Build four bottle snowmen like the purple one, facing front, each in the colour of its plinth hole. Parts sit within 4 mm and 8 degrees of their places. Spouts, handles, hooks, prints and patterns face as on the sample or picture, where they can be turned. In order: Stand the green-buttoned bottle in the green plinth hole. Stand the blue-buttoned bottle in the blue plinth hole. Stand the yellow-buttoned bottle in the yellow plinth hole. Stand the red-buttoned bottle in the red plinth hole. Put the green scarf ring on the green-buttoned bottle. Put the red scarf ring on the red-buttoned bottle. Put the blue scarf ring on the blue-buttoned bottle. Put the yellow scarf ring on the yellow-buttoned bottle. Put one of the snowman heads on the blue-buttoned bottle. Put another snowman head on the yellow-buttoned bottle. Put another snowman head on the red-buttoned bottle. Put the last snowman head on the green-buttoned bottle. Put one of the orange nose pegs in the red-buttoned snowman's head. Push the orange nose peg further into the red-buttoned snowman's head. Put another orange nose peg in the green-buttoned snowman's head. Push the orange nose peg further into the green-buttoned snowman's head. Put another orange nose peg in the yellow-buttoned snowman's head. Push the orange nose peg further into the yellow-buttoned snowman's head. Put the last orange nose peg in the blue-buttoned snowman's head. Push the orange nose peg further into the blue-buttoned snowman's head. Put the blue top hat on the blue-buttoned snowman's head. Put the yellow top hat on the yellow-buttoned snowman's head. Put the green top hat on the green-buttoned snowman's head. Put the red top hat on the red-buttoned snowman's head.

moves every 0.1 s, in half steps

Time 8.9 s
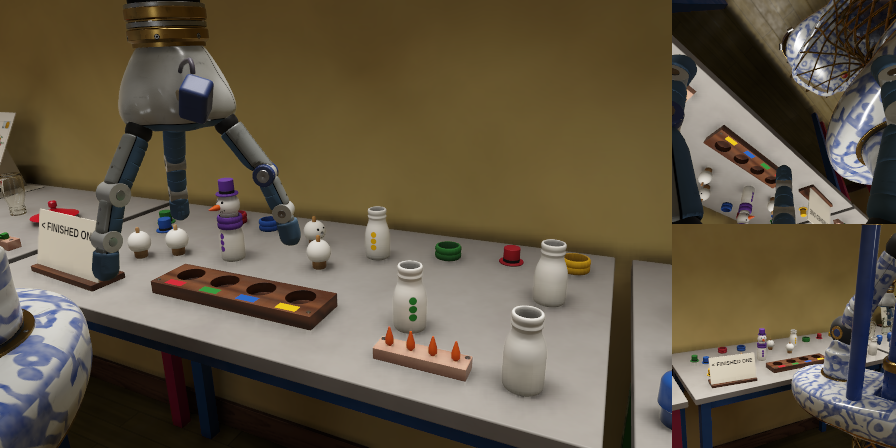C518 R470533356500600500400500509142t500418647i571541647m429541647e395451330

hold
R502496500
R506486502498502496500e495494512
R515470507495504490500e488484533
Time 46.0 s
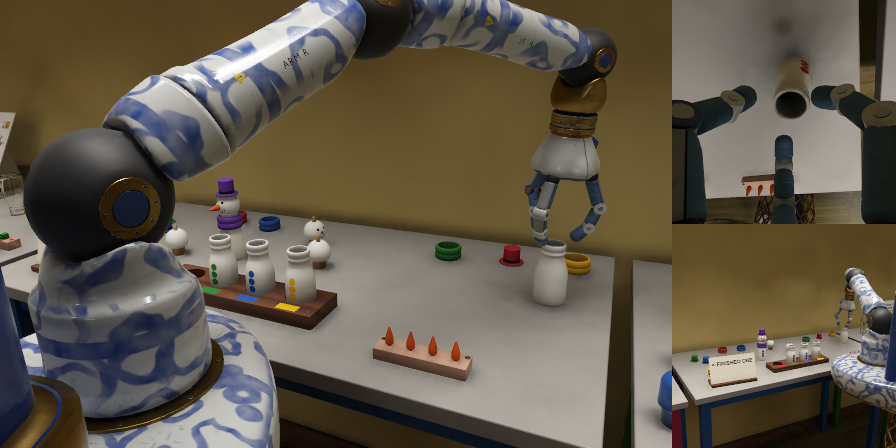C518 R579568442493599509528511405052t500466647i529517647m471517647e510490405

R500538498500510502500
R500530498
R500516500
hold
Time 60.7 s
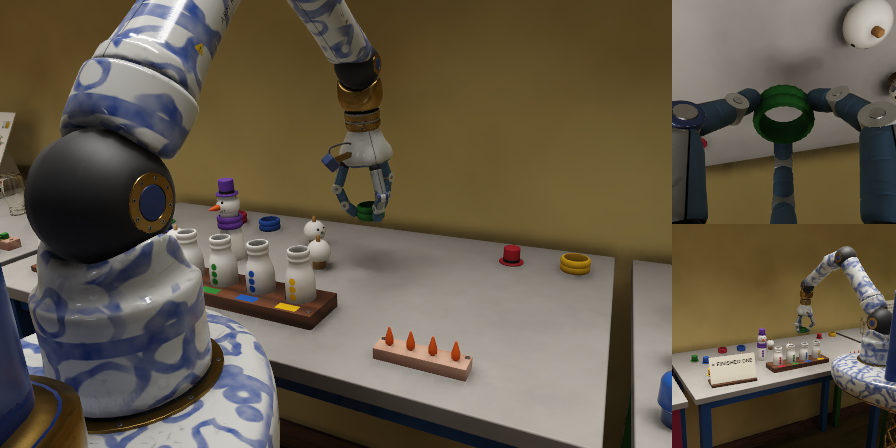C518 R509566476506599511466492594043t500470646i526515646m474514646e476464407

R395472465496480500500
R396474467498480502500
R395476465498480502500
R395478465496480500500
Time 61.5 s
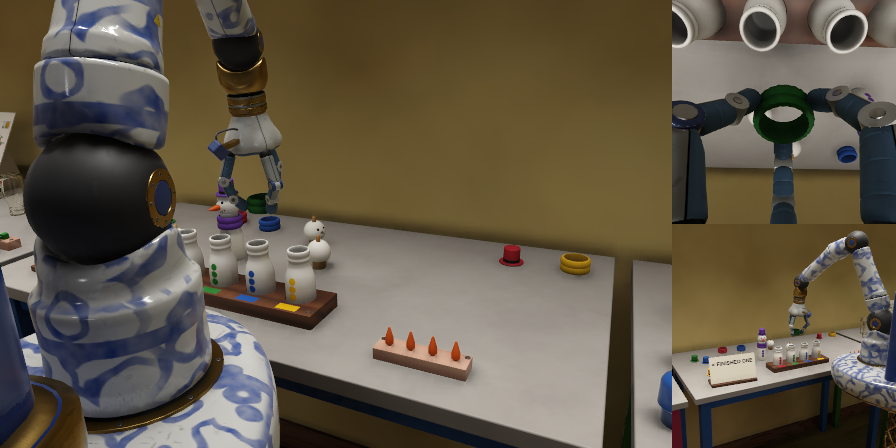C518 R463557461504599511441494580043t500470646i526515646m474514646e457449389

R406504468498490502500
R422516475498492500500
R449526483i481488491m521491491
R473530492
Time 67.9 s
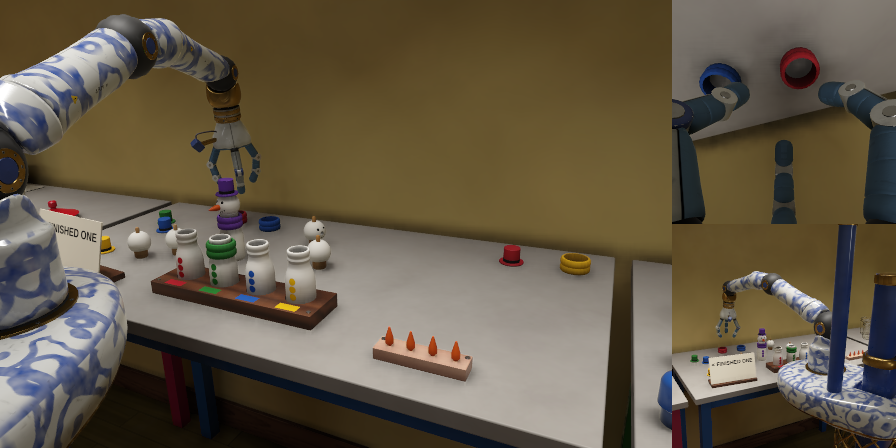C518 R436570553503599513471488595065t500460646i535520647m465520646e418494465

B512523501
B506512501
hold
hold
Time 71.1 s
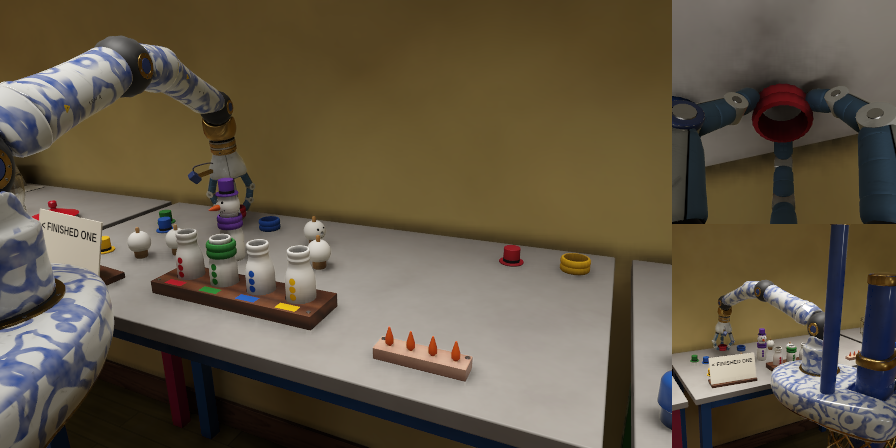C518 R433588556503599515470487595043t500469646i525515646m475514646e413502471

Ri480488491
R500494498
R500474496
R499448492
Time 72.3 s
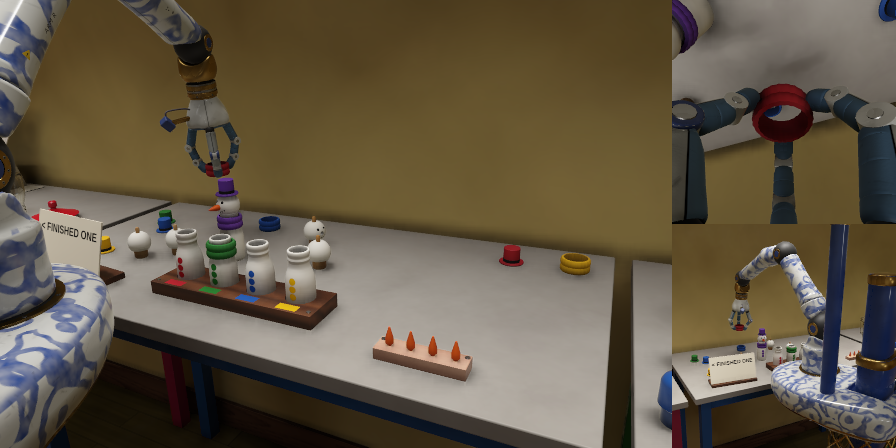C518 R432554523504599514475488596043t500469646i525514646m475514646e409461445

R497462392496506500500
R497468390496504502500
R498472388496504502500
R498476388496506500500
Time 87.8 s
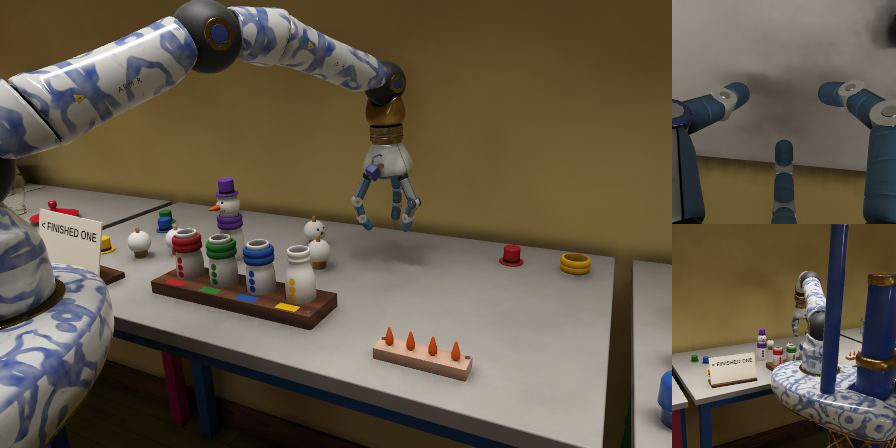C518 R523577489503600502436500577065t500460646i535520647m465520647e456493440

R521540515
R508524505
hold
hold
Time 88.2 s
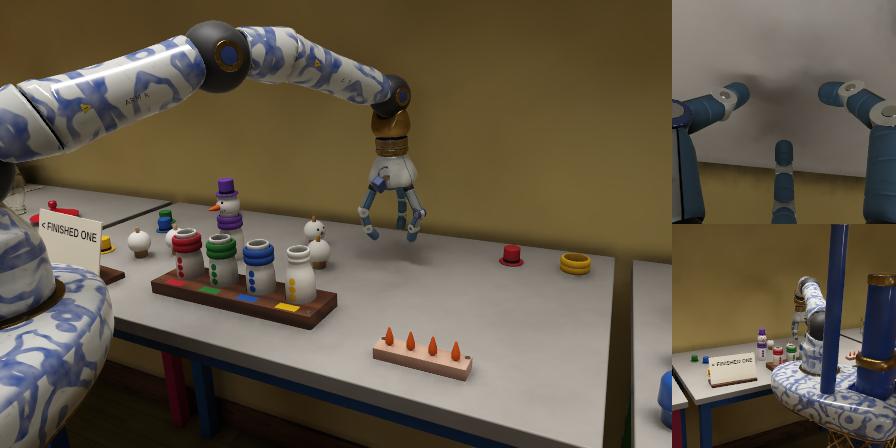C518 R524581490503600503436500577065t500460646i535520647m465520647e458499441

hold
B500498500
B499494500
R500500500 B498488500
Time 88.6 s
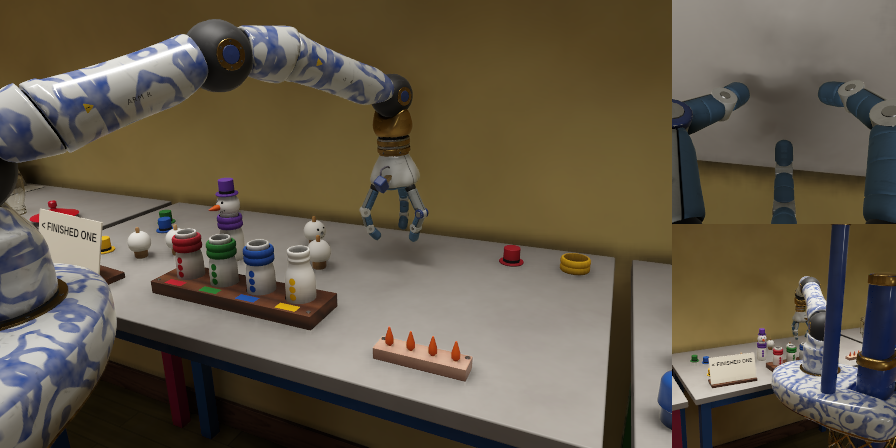C518 R526581489504600503436500577065t500460646i535520647m465520647e459499441

B497482500
B496476501
B495470501
B494466501
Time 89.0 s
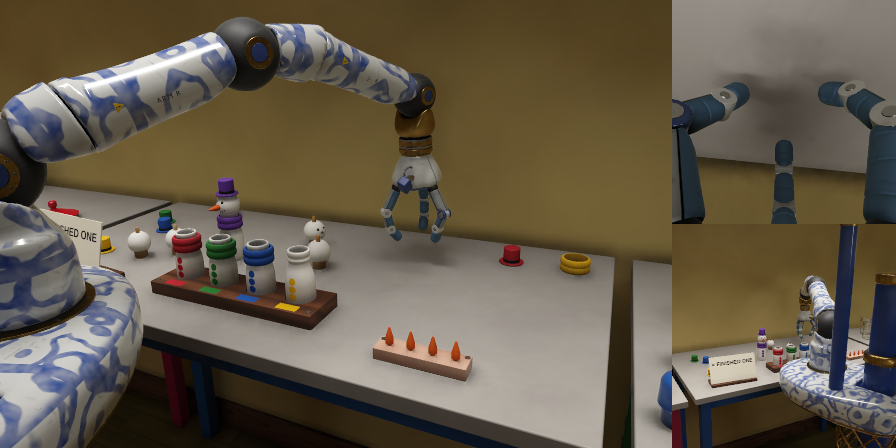C518 R537581487504600503436500577065t500460646i535520647m465520647e469499438

B493462501
B493458501
B492455501
B492453501
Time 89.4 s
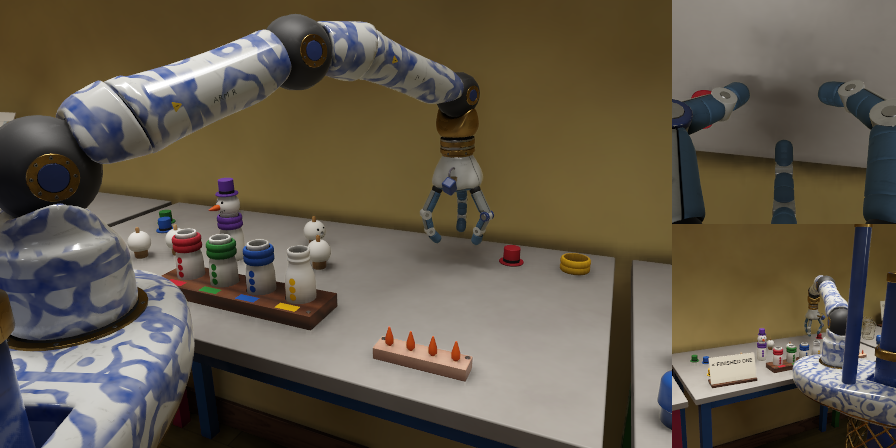C518 R555581482504600503436500577065t500460646i535520647m465520647e487499434

B492452501
B492451501
B492452501
B492453501
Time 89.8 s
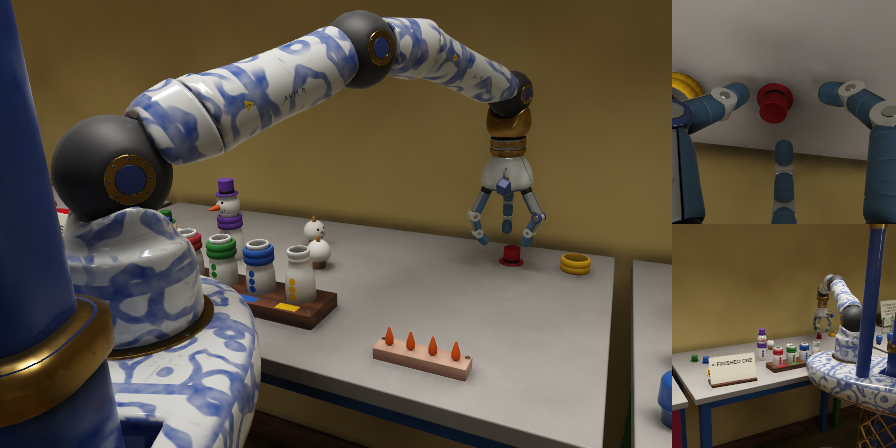C518 R576581478504600503436500576065t500460646i535520647m465520647e508499429

B492455501
B493458501
B494462501
B494467501
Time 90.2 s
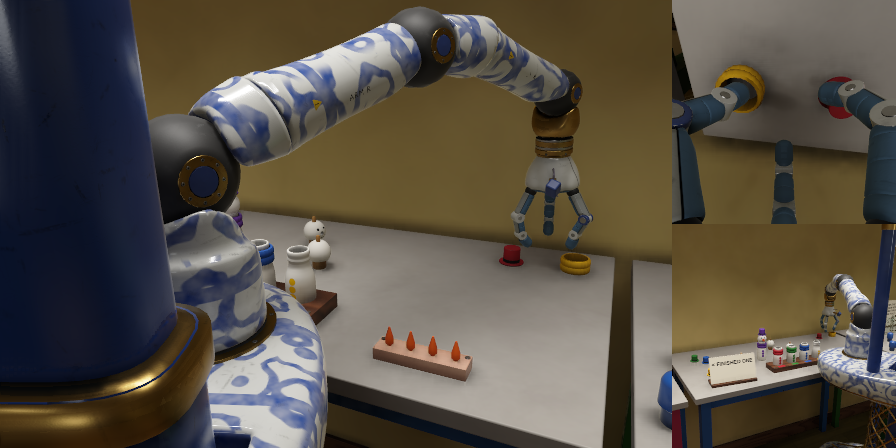C518 R593581474504600503435500576065t500460646i535520647m465520647e526499425

B495471501
B496476501
B497482500
B498489500
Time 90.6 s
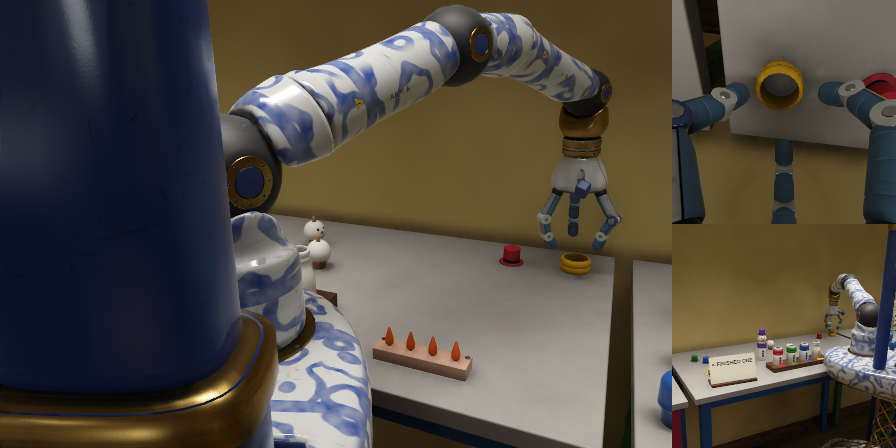C518 R602581472503600503435500576065t500460646i535520647m465520647e536499422

hold
hold
hold
hold
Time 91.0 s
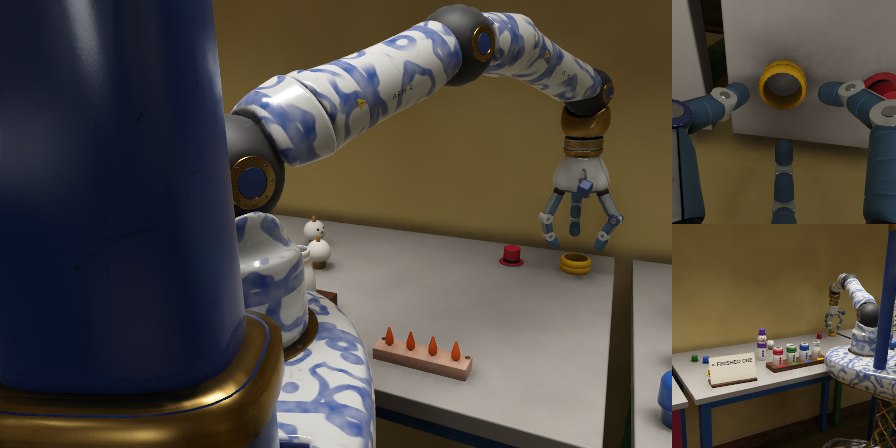C518 R602581472504600503435500576065t500460646i535520647m465520647e537499422

R500514494498500502500
R499530488
R499538490498500502500
R500536496
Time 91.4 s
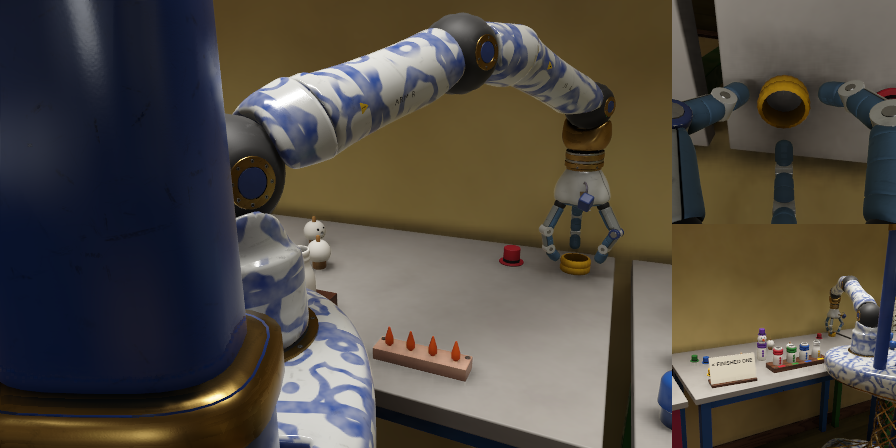C518 R602587470502600502435500576065t500460646i535520647m465520647e538501422

R500532500
R500524500
R500512500
R500504500
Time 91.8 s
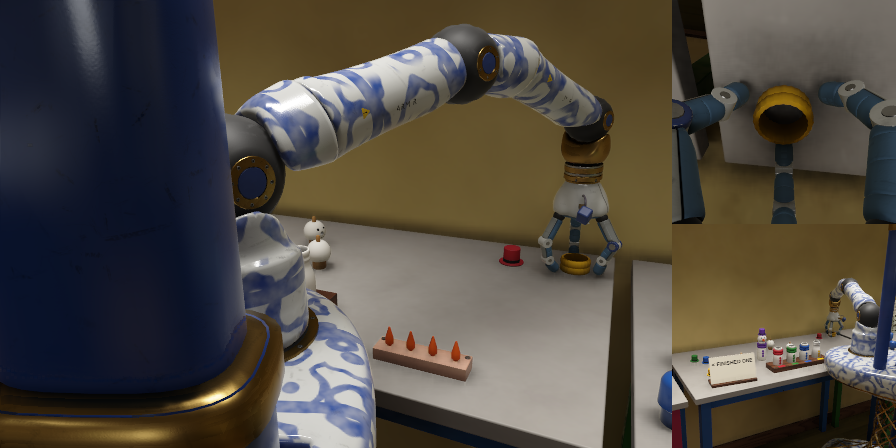C518 R602592470502600502435500576065t500460646i535520647m465520647e539505422

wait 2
R500500500t500504501i495498500m504497500
hold
Rt500504500i495497500m504498500
Rt500506500i496497500m504498500
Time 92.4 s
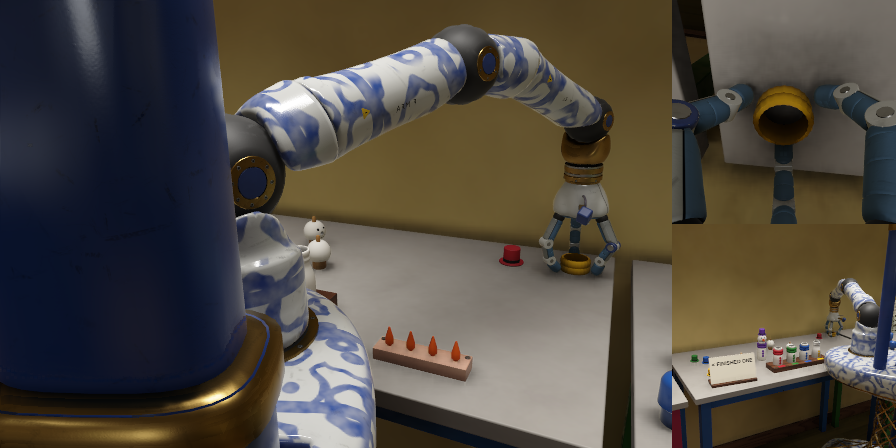C518 R602592470502600502435500576056t500464647i531518647m469518647e539505422

Rt500506500i496497500m504498500
Rt500505500i496497500m504498500
Rt500506500i495497500m504498500
Rt500506500i495498500m504497500
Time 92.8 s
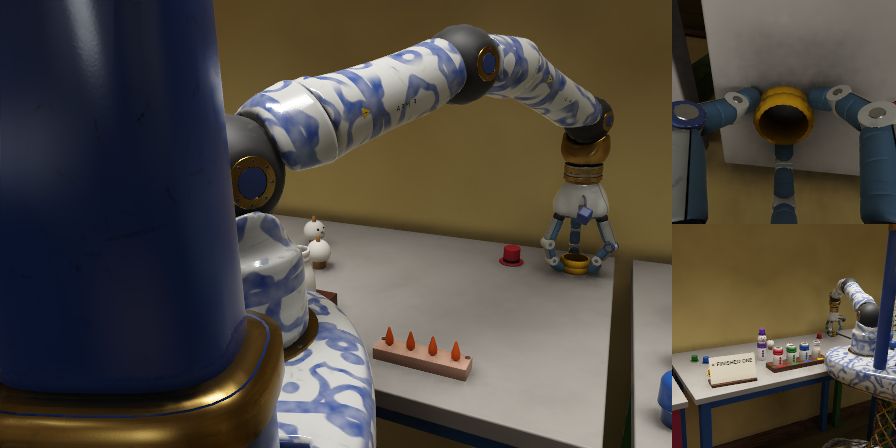C518 R602592470502600502435500576046t500470647i526515647m472516647e539505422

R500494500t500504498i495498498m505497498
R500486500t500509496i488492495m513492495
R500480498t500515493i481488490m520488490
R500478498t500516494i480488490m521488491
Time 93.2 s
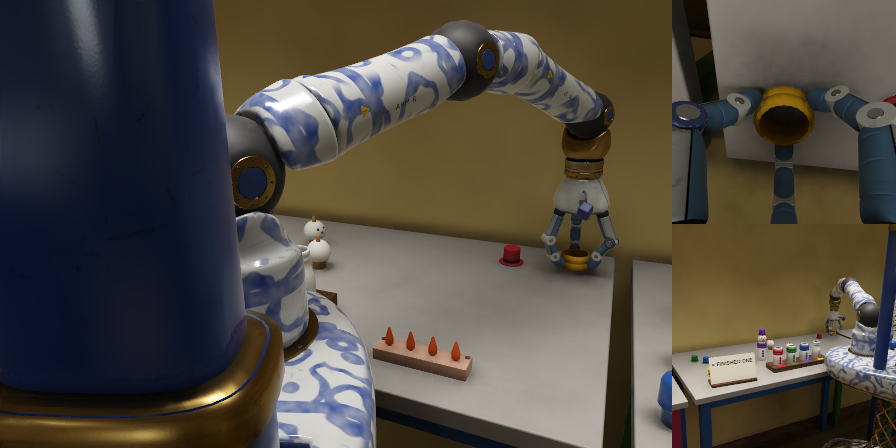C518 R602590470502600502435500576043t500471646i525514646m474515646e539503422

R500484500
hold
hold
hold
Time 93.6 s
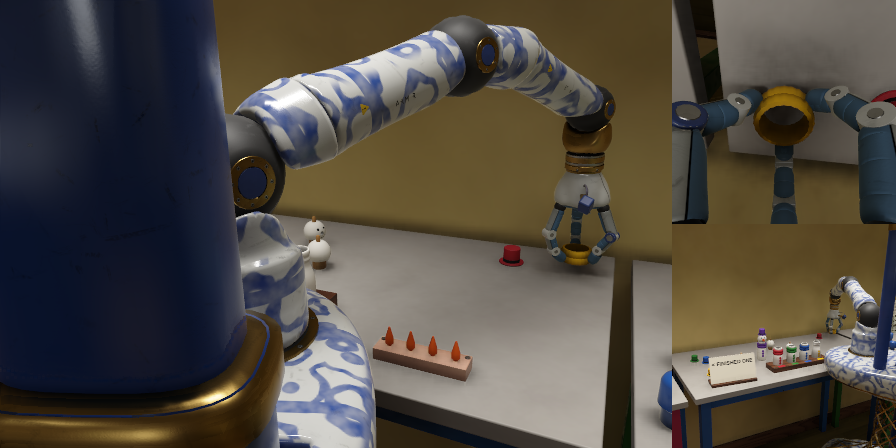C518 R602588470502600502435500576042t500472646i525514646m474515646e538502422

R494478498
R485452493
R465436484500498500500
R442432478
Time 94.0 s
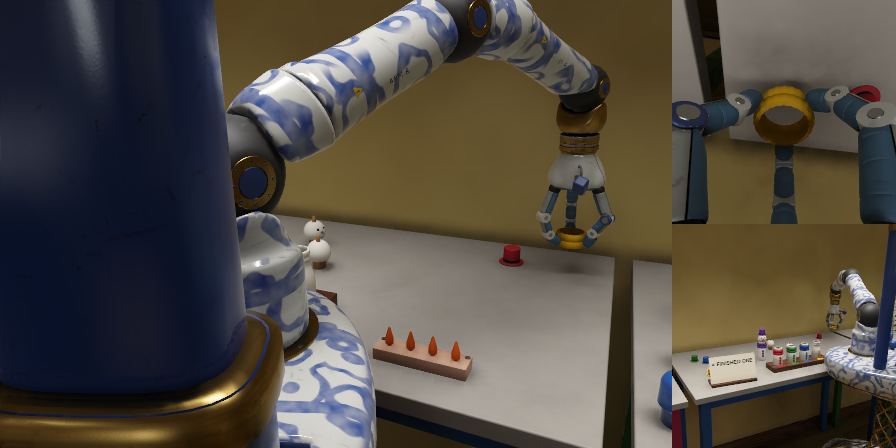C518 R597577468502600502435500576042t500472646i525514646m474515646e535492420

R426432471498496500500
R417438465498494500500
R411446464498492502500
R409450464498492502500
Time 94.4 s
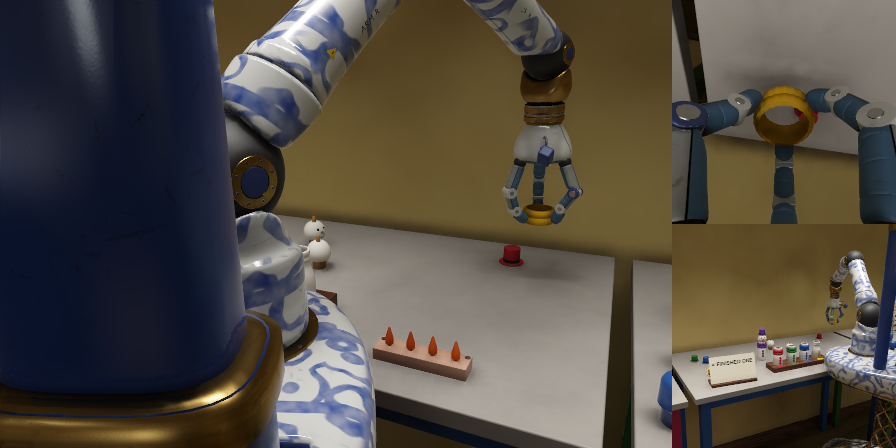C518 R579565460503600502431501572042t500472646i525514646m474515646e522469413

R407454464498492502500
R405458462498492502500
R405462462498494502500
R405470464498494502500
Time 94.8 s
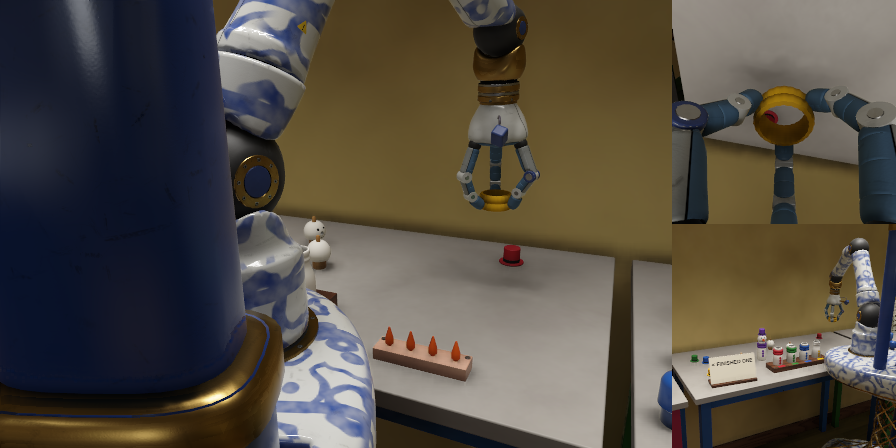C518 R558556452503600502428501569042t500472646i525514646m474515646e507454404

R414486468
R426502471498496502500
R451518481
R475526492
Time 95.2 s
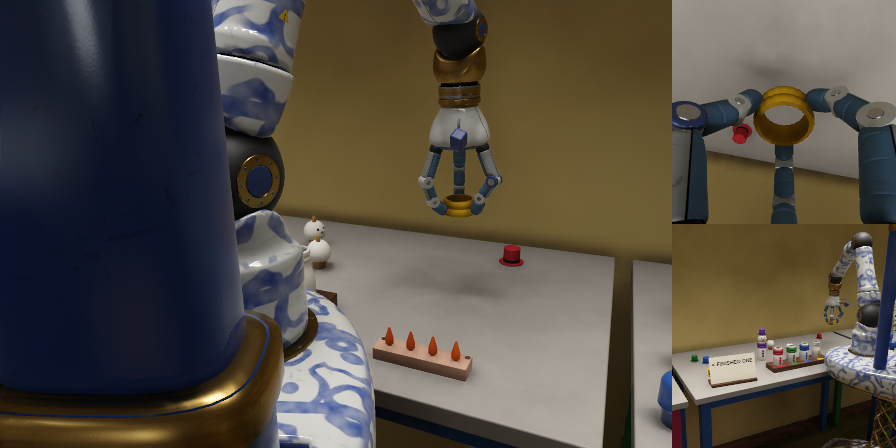C518 R544557447503600501426501567042t500472646i525514646m474515646e498448397

R492518499
R498506498
hold
hold
hold
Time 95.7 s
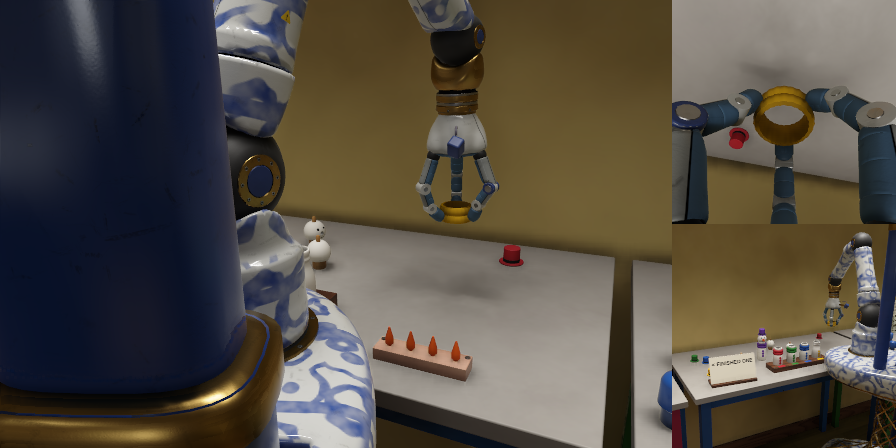C518 R544559447502600501426501567042t500472646i525514646m474515646e498448398

B499504500
B498511500
B497519500
B495527501
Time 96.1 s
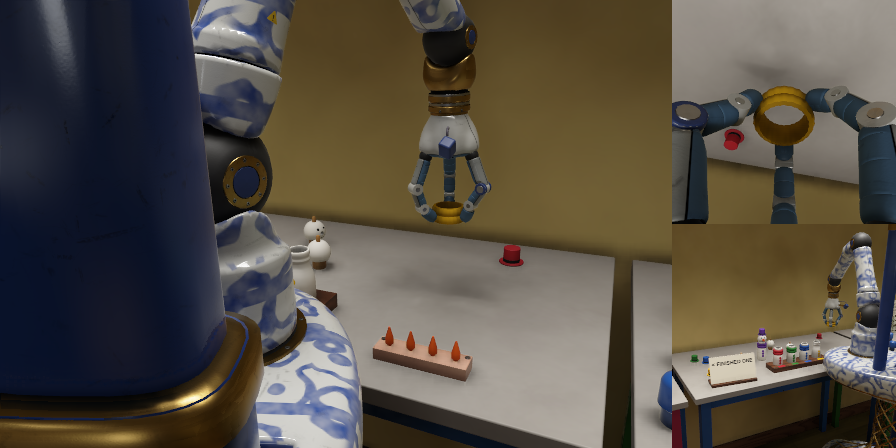C518 R540559447502600501426501567042t500472646i525514646m474515646e494448397

B494533501
B493538501
B492542501
B491546501
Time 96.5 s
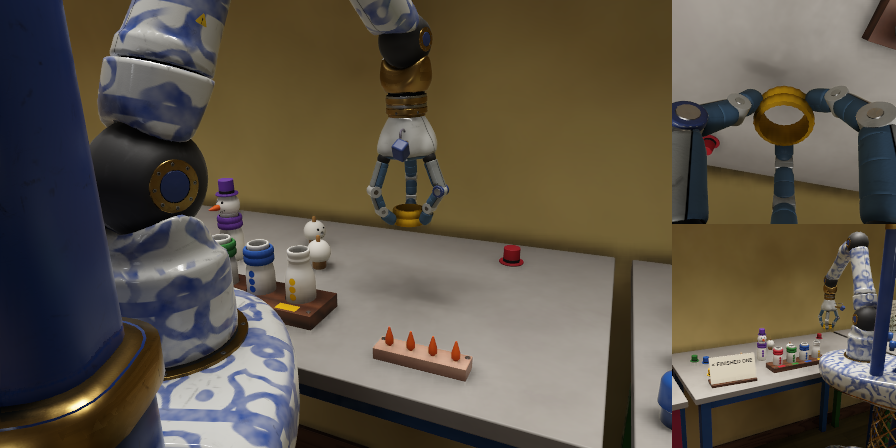C518 R523559445502600501426501567042t500472646i525514646m474515646e477448396

B491548501
B491548501
B491547501
B492545501
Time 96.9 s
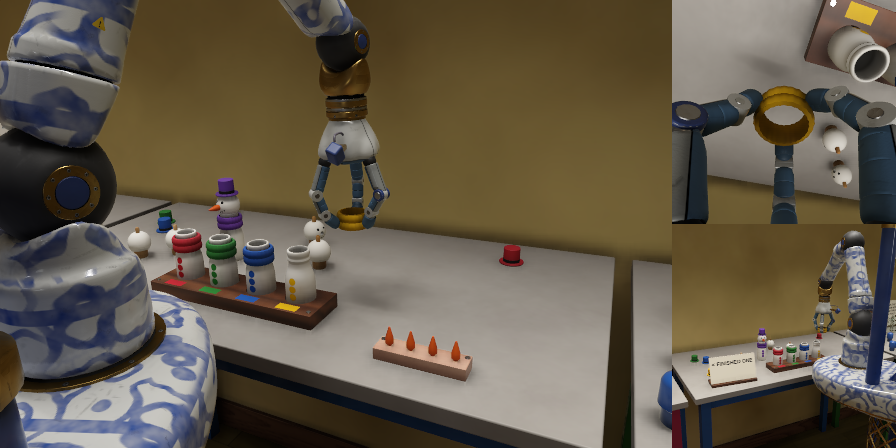C518 R501559442502600501425501567042t500472646i525514646m474515646e455448393

B492542501
B493537501
B494531500
B496525500
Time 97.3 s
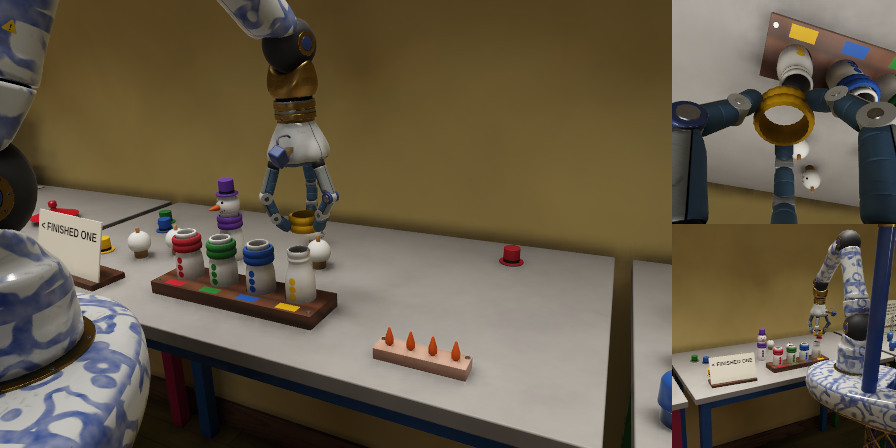C518 R484559441502600501425501566042t500472646i525514646m474515646e439448391

B497518500
B498510501
hold
hold
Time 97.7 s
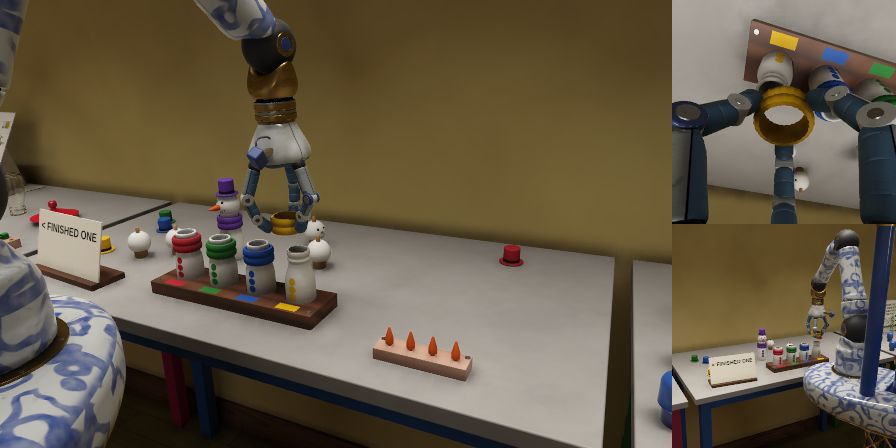C518 R479559440502600501425501566042t500472646i525514646m474515646e433448390

hold
hold
R510502497
R518504495
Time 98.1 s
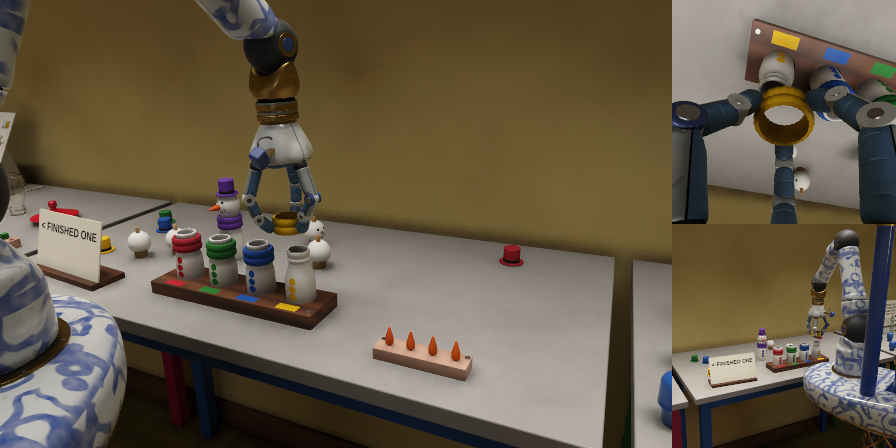C518 R480559440502600501425501566042t500472646i525514646m474515646e434449391

R514514497500502500500
R508522497
R504516500
hold
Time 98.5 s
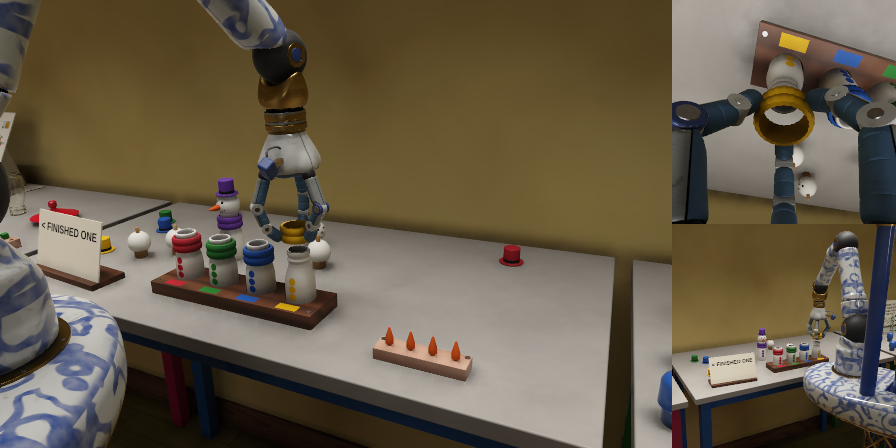C518 R482563439502600501426501567042t500472646i525514646m474515646e436450392

hold
R500506500
R500510500500500502500
R500512500
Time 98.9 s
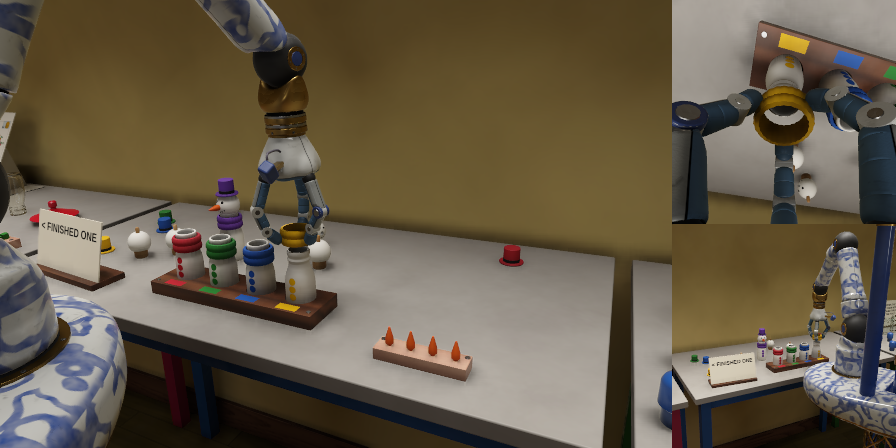C518 R482564439502600501426501567042t500472646i525514646m474515646e437450393

R502512500
R500512500
R500514500
R500516500
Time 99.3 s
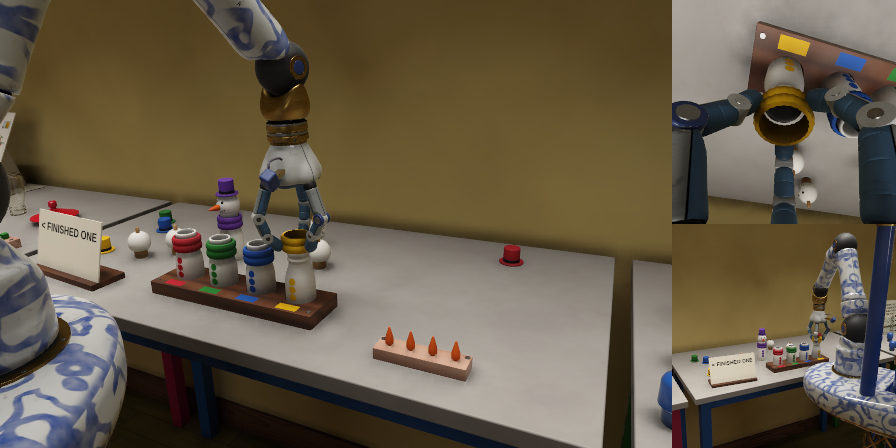C518 R482567439501600501426500567042t500472646i525514646m474515646e438451394

R500520500
R500524500
R500528500
R500526500
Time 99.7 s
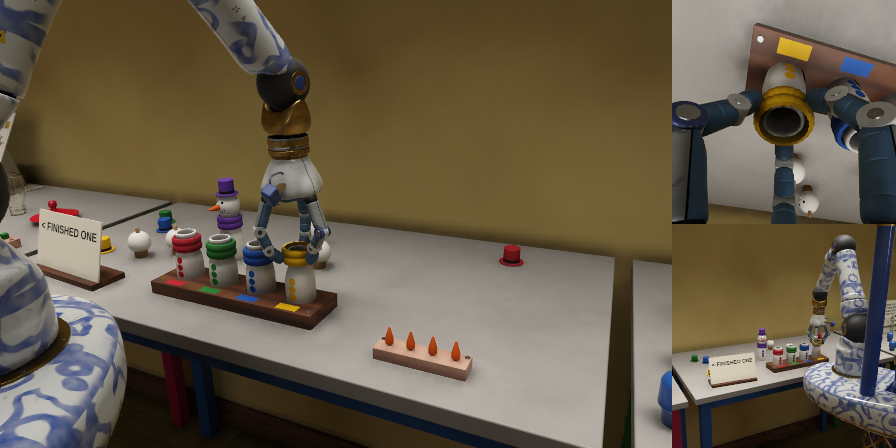C518 R482572439501600501426500567042t500472646i525514646m474515646e441453396

R500516500
R500508500
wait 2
Rt500512496i484492494m515491494
Rt500504499i495497499m505497499
Rt500499500i501500500m499500500
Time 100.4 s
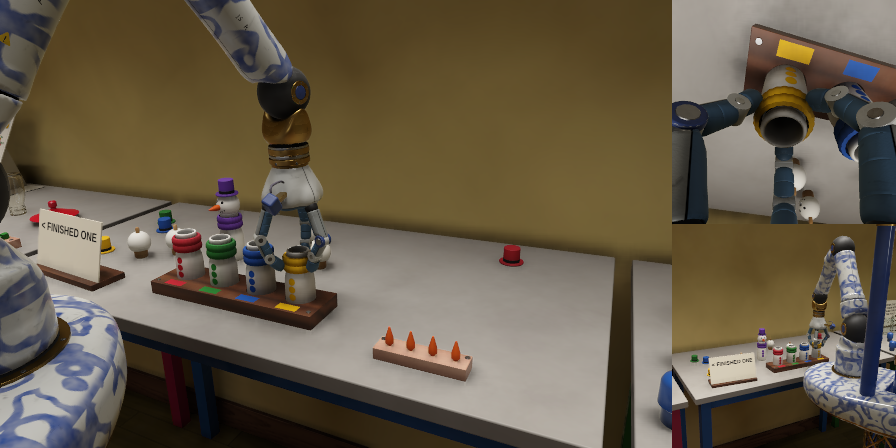C518 R482574440501600501426500567045t500470646i526515647m473516646e442454397

Rt500499500i501500500m499501500
Rt500498500i501501500m499501500
R500496500t500498500i502501500m499501500
R500476506t500494500i505503500m495503500
R499452518t500493500i507504500m494504500
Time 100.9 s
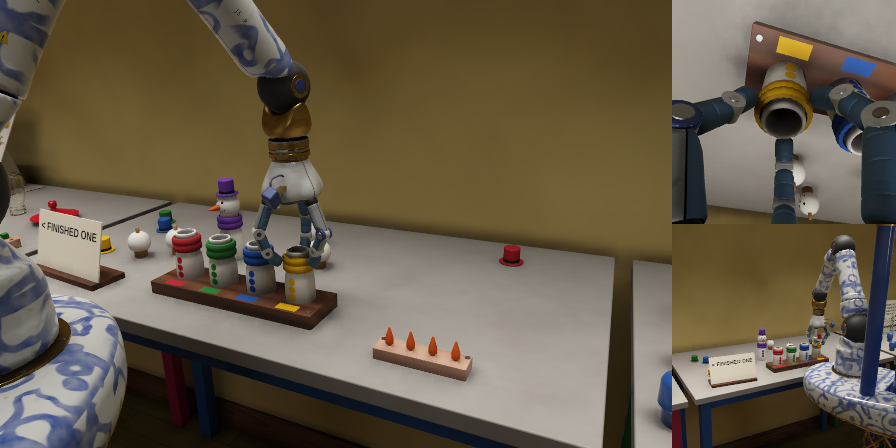C518 R482571440501600501426500567054t500465647i530517647m469518646e441453397

R500446552500490498500i505503500m496502500
R502454586500478496500t500497500
R501472606500468496500
R500484612500460494500
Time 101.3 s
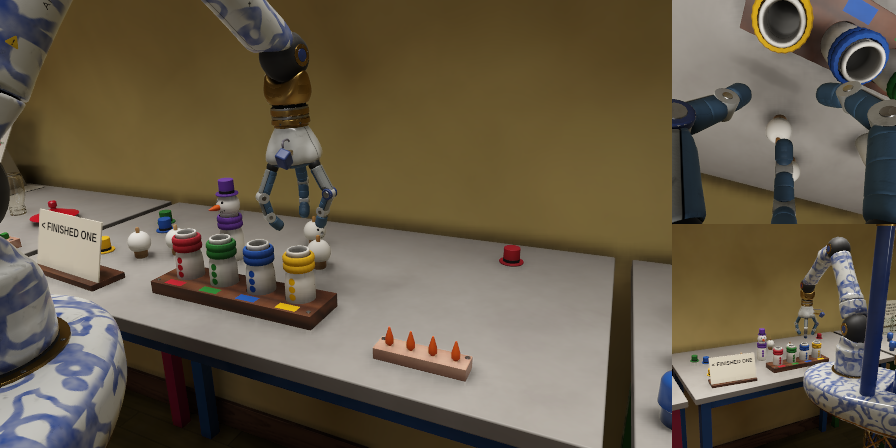C518 R482562459504600501415503552061t500461647i533519647m467519646e440455401

R500494612499454492500
R500500612497450492500
R500504612497450492500
R502508612497450490500
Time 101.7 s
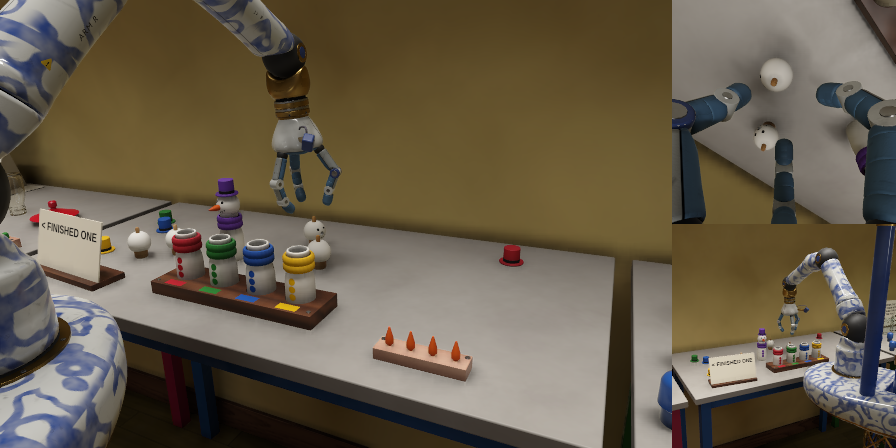C518 R483562484509600501402509517061t500461647i533519647m467519646e443466415

R500514612497452490500
R499522610497456492500
R501532600500464494500
R502540582500472494500
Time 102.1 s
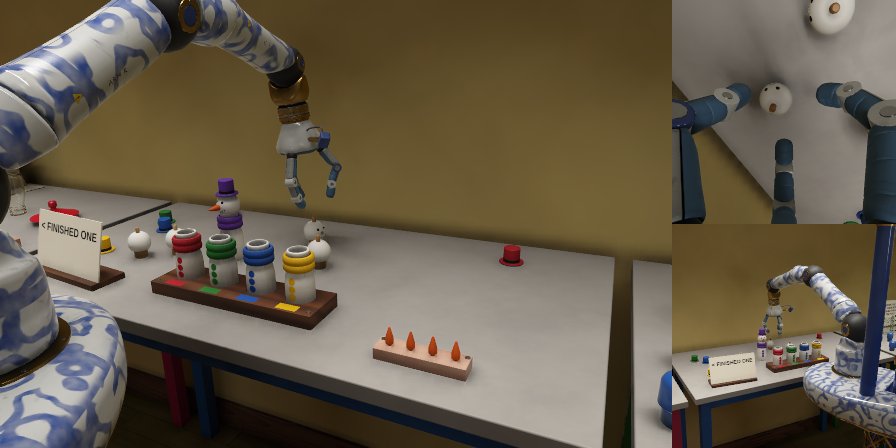C518 R483568506513599501402513487061t500461647i533519647m467519646e445485430

R500542554500484496500
R500540528502494498500
R503524510502498498500
hold
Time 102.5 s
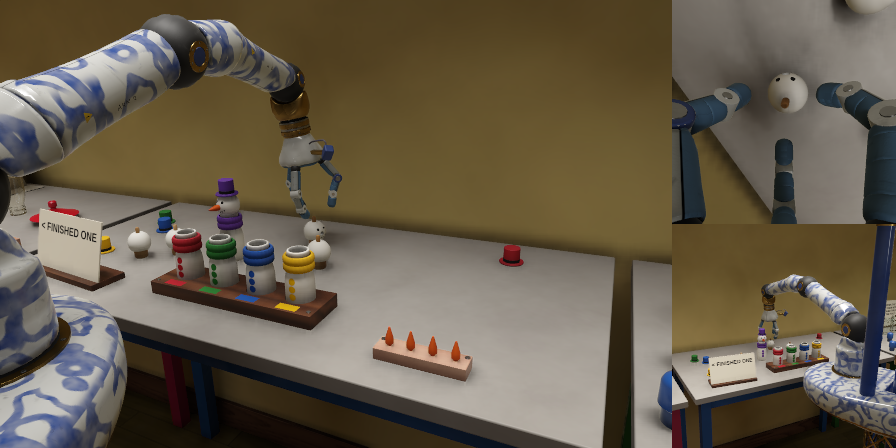C518 R483574512515599502403515482061t500461647i533519647m467519646e445497436

hold
hold
R500518502502500500500
R500538504504500500500
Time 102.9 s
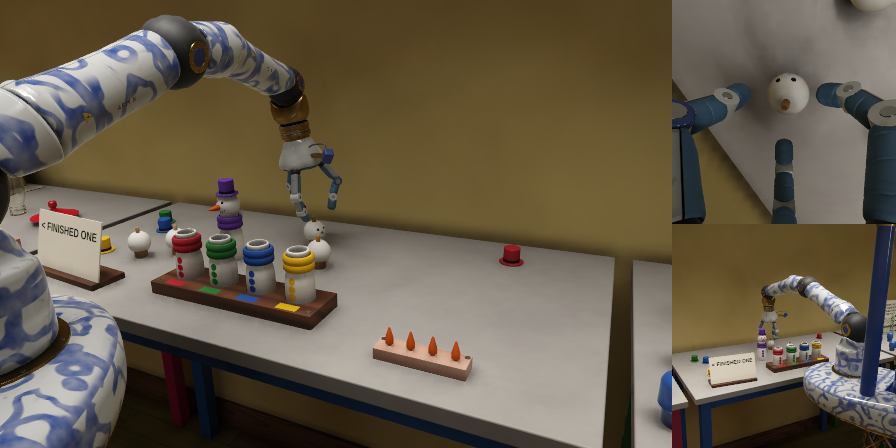C518 R483577512515599503403515482061t500461647i533519647m467519646e445497436

R500546504
R500544502
R500538500
R500528500
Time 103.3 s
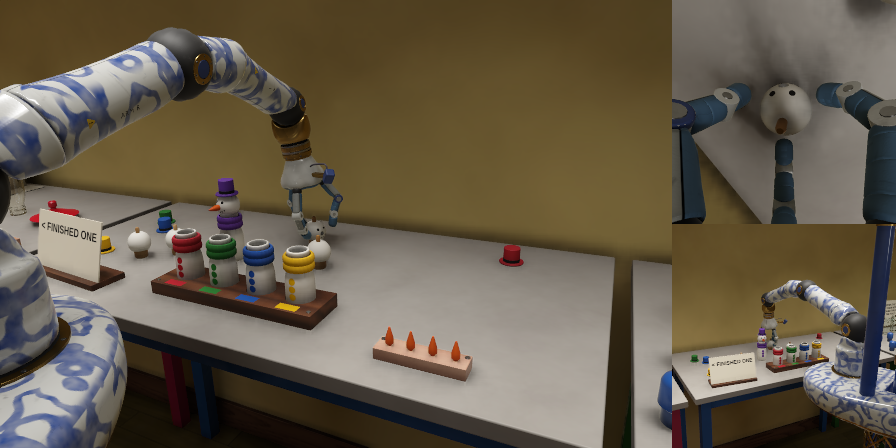C518 R483586513515599504403515482061t500461647i533519647m467519646e446501437

R500514500
hold
hold
R500500498
hold
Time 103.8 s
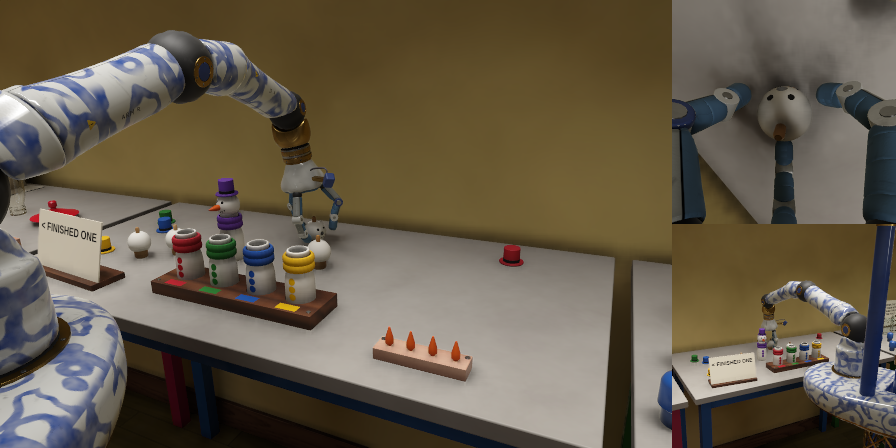C518 R483587513515599504403515482061t500461647i533519647m467519646e446502437

Rt500505500i496498500m504498500
hold
R500500498t500505500i496498500m504498500
Rt500505500i496498500m504498500
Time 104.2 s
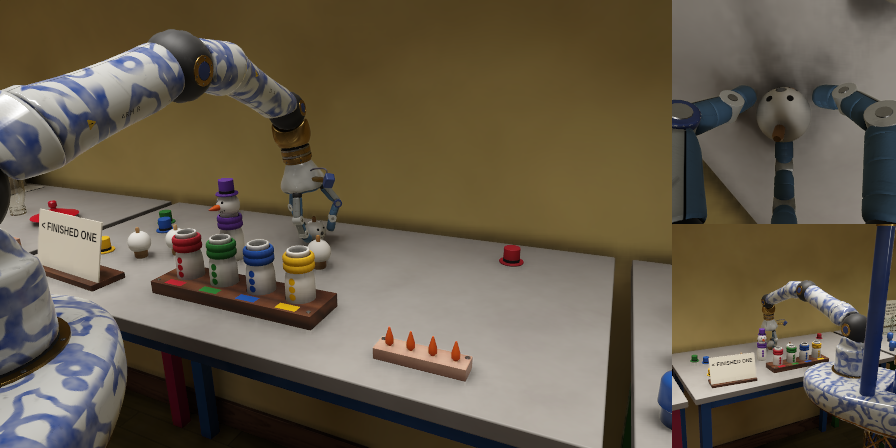C518 R483587512515599504403515482053t500466647i530517647m470517646e446502437

Rt500505500i496498500m504498500
Rt500505500i496497500m504498500
Rt500505500i496497500m504497500
R500500500498498500500t500501500i496497500m501499500
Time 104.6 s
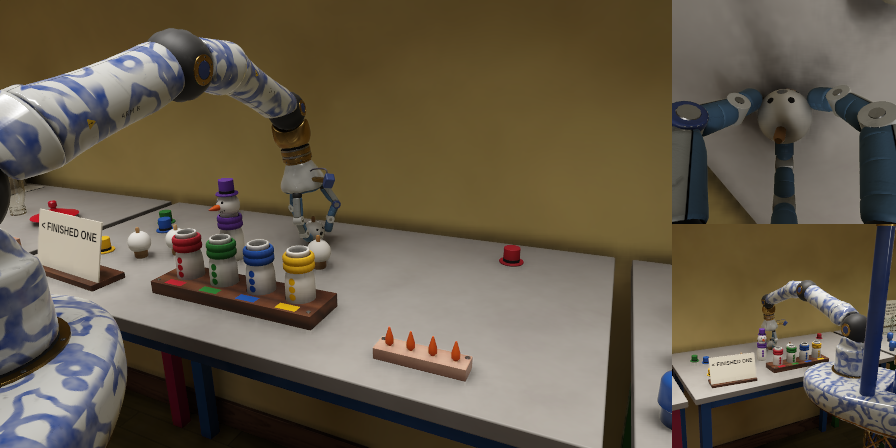C518 R483587512515599504403515482044t500471647i526515647m474516647e446502437

R500496500t500507497i490495496m509494496
R500490500500500500500t500516494i481489491m519489491
R500482500t500522490i474485485m527485485
R500476498i475485486m526485486
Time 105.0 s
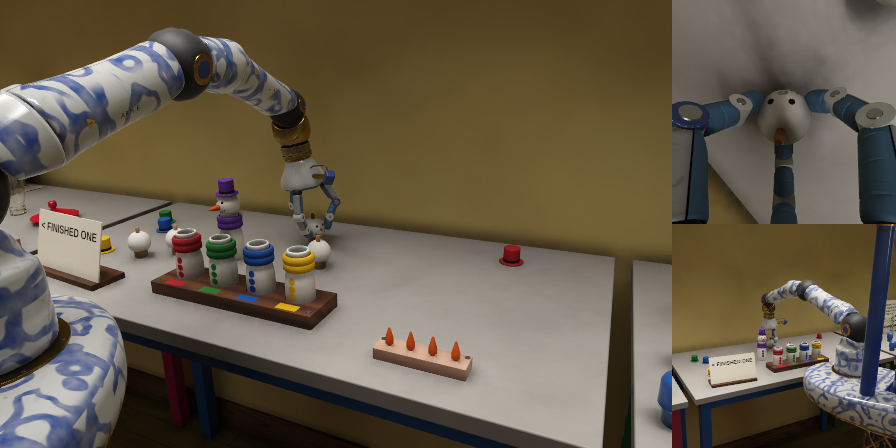C518 R483585512515599503403515482040t500473646i524514646m475514646e446501437

R500480500
R500490500
hold
hold
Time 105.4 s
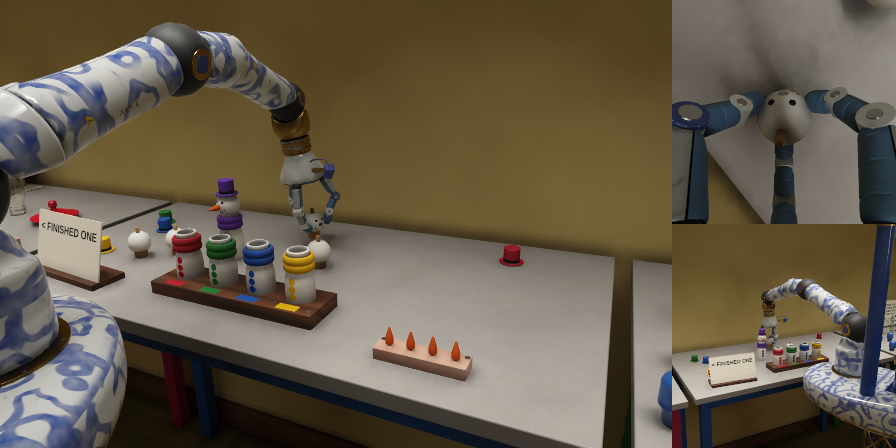C518 R483583512515599503403515482039t500473646i524514646m475514646e446500437

R497472492500502500500
R495446478500504500500
R489432451500518502500
R481432427500534504500
